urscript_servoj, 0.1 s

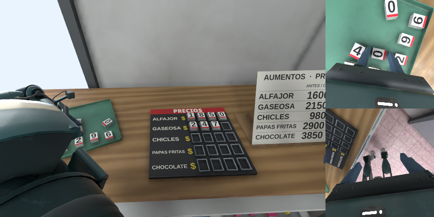R joints 112 39 -91 110 -70 96 -108, 396 -129 273, 0 0 -100, 0 -100 0, 110. L joints 93 123 -115 95 -73 55 -61, 209 611 27, 35 -15 -92, -40 -92 -1, 50. Torso joints 424. Base. Head 40 40. Camera 94 55 511, 59 49 -64, 64 -77 0
servoj([1.9490, 0.6728, -1.5848, 1.9141, -1.2159, 1.6772, -1.8814]) # right
rq_move(0) # right
servoj([1.6317, 2.1517, -2.0045, 1.6631, -1.2816, 0.9632, -1.0566]) # left
rq_move(140) # left
set_torso([0.424])
set_base([0.000, 0.000, 0.0000])
set_head([0.6992, 0.6996])

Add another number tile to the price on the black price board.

servoj([1.6294, 2.1531, -2.0039, 1.6663, -1.2840, 0.9587, -1.0461]) # left
rq_move(232) # left
set_base([0.000, 0.000, 0.0002])
